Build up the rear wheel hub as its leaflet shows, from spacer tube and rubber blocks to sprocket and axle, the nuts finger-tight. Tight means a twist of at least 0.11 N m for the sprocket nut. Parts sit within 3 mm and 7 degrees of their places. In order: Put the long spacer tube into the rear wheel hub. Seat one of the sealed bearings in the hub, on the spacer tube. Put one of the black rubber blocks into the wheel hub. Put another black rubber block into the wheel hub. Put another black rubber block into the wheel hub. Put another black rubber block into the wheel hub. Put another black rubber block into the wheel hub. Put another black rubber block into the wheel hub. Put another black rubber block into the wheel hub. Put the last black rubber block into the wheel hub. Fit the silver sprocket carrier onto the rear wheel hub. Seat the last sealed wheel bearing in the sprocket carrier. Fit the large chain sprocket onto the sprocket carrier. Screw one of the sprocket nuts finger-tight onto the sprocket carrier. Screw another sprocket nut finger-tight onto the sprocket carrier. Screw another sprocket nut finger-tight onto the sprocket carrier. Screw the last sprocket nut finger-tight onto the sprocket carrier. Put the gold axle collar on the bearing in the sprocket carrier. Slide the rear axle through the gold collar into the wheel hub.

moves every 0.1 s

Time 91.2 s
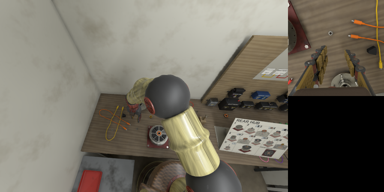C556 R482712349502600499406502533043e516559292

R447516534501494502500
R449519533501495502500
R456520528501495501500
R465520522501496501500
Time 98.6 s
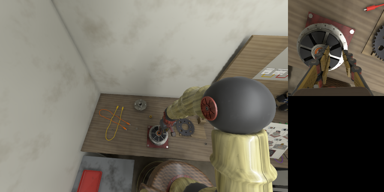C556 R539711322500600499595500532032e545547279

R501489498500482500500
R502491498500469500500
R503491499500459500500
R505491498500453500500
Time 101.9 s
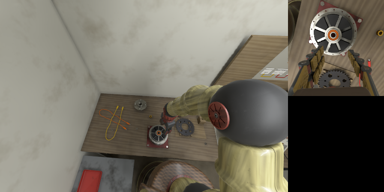C555 R536703327501600500465500593060e544544275

R467500550500492500500
R465504553500492501500
R464507552500492501500
R465508551501492501500
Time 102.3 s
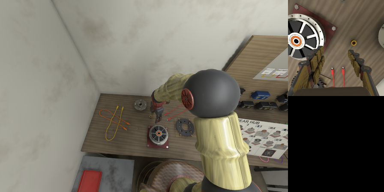C556 R521706350501600499453501588060e537551288

R465509552501492501500
R465510552501492501500
R464512552501492501500
R465514552502492501500
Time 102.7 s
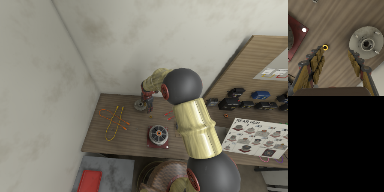C556 R506711373501600499443502582060e528564303

R467516549502492501500
R472517542502493501500
R478516533501495501500
R487514520501497501500
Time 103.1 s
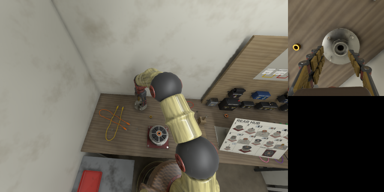C556 R495719389501600499436502577060e522579314

R494511510
R499506502
hold
hold
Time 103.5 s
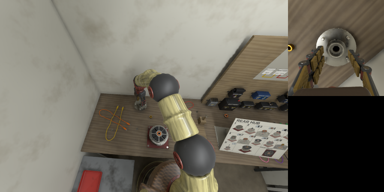C556 R494722391500600500435501576060e520583317

hold
hold
R500506499
R500512499
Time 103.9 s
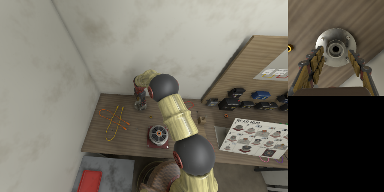C556 R494724391500600500435501576060e520584317

R500515498
R501511499501499500500
R501505499
hold
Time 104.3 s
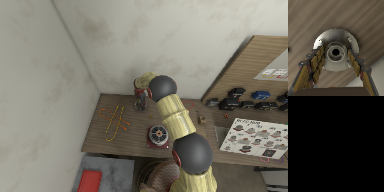C556 R494728391500600500435500576060e520587318

hold
R500498498500500501460
R500499499500500501460
R501499499500500500460
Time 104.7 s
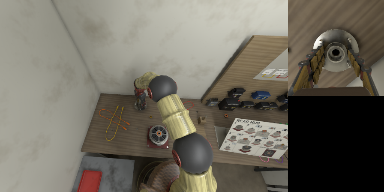C556 R494729391500600500435500576060e520587319

hold
hold
R500498499500500500460
R501498499500500500460
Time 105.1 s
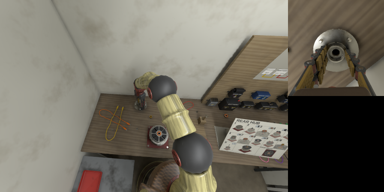C556 R494729391500600500435500576044e520587319

R501498499501500500490
R501498499501500500490
R500498499500500500490
Re498501507
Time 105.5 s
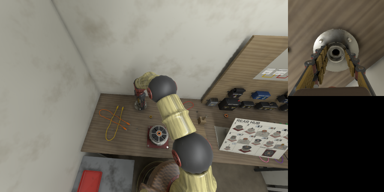C556 R494729391500600500435500576043e519587319

hold
hold
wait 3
R501490498
R502481495
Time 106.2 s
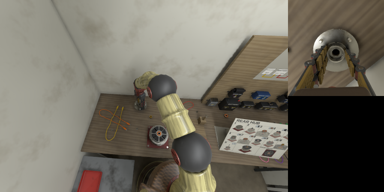C556 R494728391500600500435500576043e519586319

R507468487
R513461475
R519459463
R523463453
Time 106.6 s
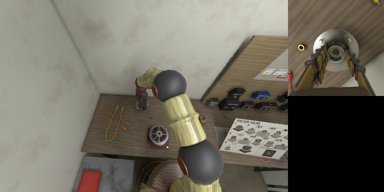C556 R499714381500600501435499576043e524571309

R526469448
R527474446
R528477445
R528479444
